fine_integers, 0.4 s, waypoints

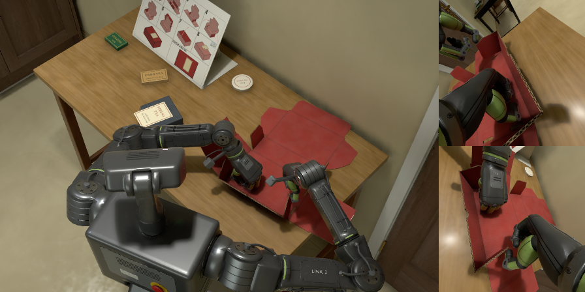R 418 -223 77, -9 -6 -99, 82 56 -11, 5, tips 16 17 107, 19 31 83, 6 43 74, -10 40 66, -22 39 60. L 423 -77 -3, 2 4 -100, 21 98 4, 4, tips 16 -19 106, 19 -31 83, 6 -44 74, -10 -40 66, -21 -39 60. Base. Camera -481 -414 1497, 54 26 -80, 41 -91 -1
41844,-22326,7748,-14393,-27306,1437,534,1589,1710,10661,1935,3139,8303,584,4348,7409,-1006,4030,6587,-2164,3898,5955,42252,-7742,-346,3289,31095,640,359,1600,-1893,10559,1937,-3129,8292,594,-4373,7388,-963,-3977,6628,-2114,-3906,5971,0,0,0

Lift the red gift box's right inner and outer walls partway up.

41953,-30722,8298,-12344,-28576,564,534,1608,1693,10632,1928,3177,8357,585,4349,7419,-1018,4039,6506,-2141,3899,5964,41966,-7789,-2005,3367,31244,510,499,1611,-1743,10603,1934,-3127,8341,594,-4369,7318,-971,-3976,6540,-2063,-3862,5916,0,1,-2
